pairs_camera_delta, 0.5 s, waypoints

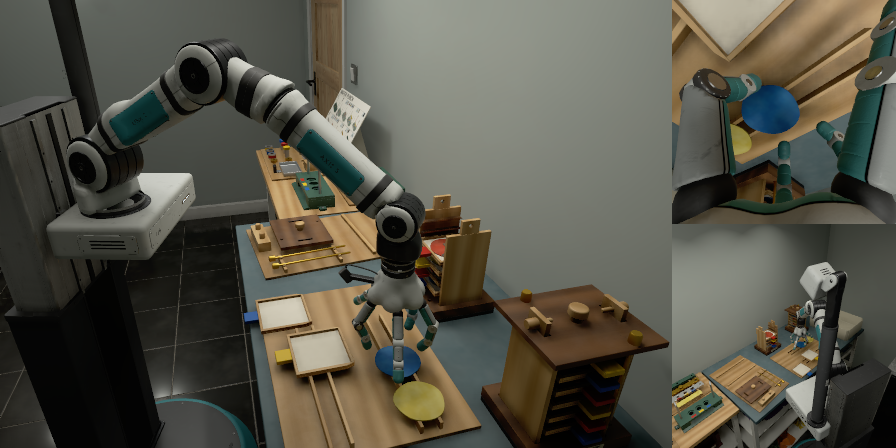R 110 215 895, 1 90 44, 97 -12 22, 88, tips 0 -52 147, 113 -37 129, 30 42 147, -30 42 146, -113 -37 129. Base. Camera 647, -1 -90 -44

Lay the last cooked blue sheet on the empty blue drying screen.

position x=-1 y=-3 z=+2 rotation rx=-0.1 ry=+0.0 rz=+0.0 grip=+1 thumb thumb_x=+0 thumb_y=-1 thumb_z=+0 index index_x=+0 index_y=+0 index_z=+0 middle middle_x=+0 middle_y=+0 middle_z=+0 ring ring_x=+0 ring_y=+1 ring_z=+0 little little_x=+0 little_y=+0 little_z=+1 | base forward=+9 left=-28 turn_left=+0.0
